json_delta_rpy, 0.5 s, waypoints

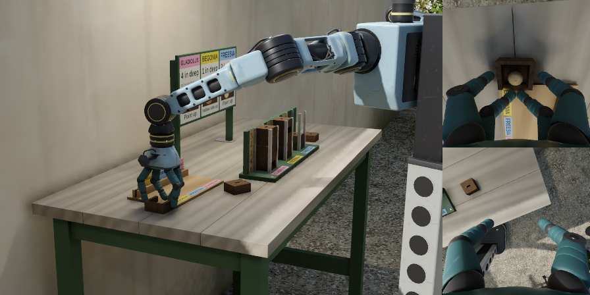R 353 -368 240, 25 0 -97, 1 -100 0, 69, tips 19 -43 131, 19 43 131, -19 92 115, -19 -92 115. L 270 687 25, -1 0 -100, 95 32 0, 69, tips 19 42 131, 19 -42 131, -19 -8 131, -19 9 131. Base. Camera -868 1554 498, 71 -66 -24, -68 -73 0

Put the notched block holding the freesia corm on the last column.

{"right": {"position": {"x": -0.2, "y": -0.3, "z": -0.1}, "index": {"index_x": 0.0, "index_y": 0.8, "index_z": 0.4}, "middle": {"middle_x": 0.0, "middle_y": -0.3, "middle_z": 0.1}, "ring": {"ring_x": 0.0, "ring_y": 0.6, "ring_z": 0.3}}, "left": {"position": {"x": -1.2, "y": -0.3, "z": -1.8}, "rotation": {"roll": -0.1, "pitch": -0.2, "yaw": 0.1}, "grip": 0.53, "thumb": {"thumb_x": 0.0, "thumb_y": -8.0, "thumb_z": 0.0}, "index": {"index_x": 0.0, "index_y": 8.0, "index_z": 0.0}, "middle": {"middle_x": 0.0, "middle_y": -7.0, "middle_z": 0.0}, "ring": {"ring_x": 0.0, "ring_y": 7.0, "ring_z": 0.0}}}
